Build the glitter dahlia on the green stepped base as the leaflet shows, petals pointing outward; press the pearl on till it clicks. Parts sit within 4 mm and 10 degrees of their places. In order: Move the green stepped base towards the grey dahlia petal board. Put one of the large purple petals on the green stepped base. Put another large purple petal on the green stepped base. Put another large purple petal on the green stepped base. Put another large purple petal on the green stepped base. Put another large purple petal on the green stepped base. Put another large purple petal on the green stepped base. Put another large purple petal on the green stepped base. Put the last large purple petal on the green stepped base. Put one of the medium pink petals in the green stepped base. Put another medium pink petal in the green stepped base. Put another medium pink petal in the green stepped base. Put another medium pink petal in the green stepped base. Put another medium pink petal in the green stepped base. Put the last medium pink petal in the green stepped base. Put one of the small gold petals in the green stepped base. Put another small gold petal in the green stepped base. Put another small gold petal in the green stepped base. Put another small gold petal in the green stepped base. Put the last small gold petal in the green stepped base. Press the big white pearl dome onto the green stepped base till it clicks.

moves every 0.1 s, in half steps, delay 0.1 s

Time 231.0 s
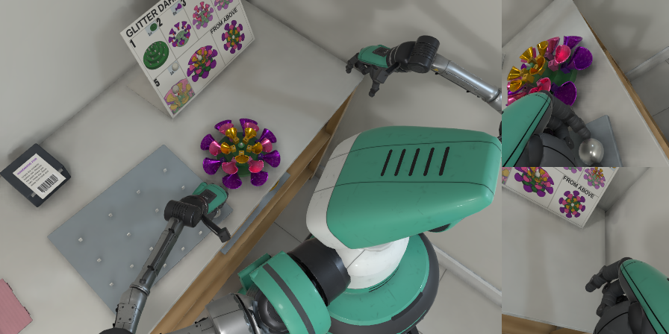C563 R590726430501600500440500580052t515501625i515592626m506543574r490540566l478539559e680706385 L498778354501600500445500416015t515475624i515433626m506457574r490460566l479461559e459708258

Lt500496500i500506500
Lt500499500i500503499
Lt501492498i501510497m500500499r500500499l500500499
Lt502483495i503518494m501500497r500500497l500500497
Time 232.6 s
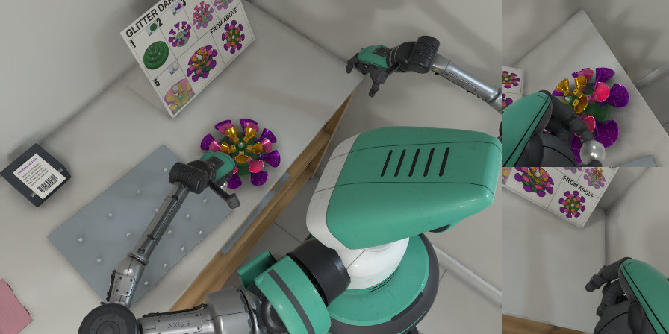C563 R590726430501600500440500580052t515501625i515592626m506543574r490540566l478539559e680706385 L504753371500600499445500417012t514473624i517437626m507456564r490459557l479459551e456695275

L545500627
L541502618
L534508599e524490606
L525512572
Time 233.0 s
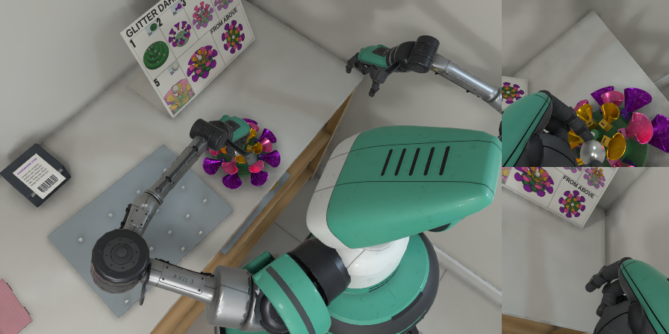C563 R590726431501600500440500580052t515501625i515592626m506543574r490540566l478539559e680706385 L512754395500600499445499417012t514473624i517437626m507455563r490457556l478459551e459691303

L513516542t505477493
L504520518
L500520504
L498518501
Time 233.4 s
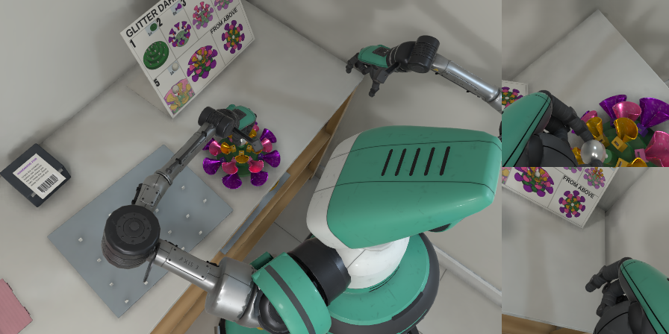C563 R590726430501600500440500580052t515501625i515592626m506543574r490540566l478539559e680706385 L514757401500600500445500417012t516473624i517437626m507455563r490457556l478459551e461692309

L500514500
L500508500
hold
hold
